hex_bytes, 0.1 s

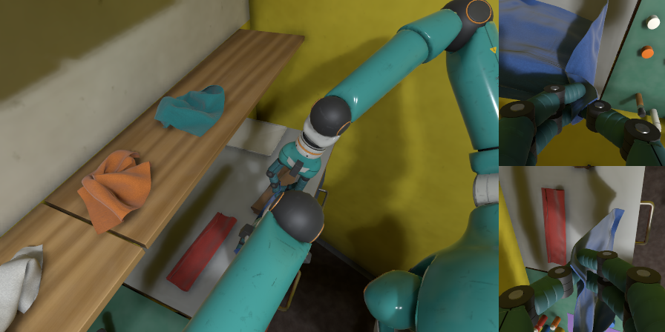R 30 546 454, -39 92 6, 84 38 -39, 0, tips 0 -6 146, 12 4 147, -12 4 148. L -51 543 284, -38 89 24, -34 11 -93, 0, tips 0 2 146, 12 -5 147, -12 -8 149. Base. Camera 1659, -5 71 70, 100 7 0

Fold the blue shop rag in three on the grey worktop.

800800800800800800FFF800800800800800800800800800800800800800800800FFF800800800800800800800800800800800800
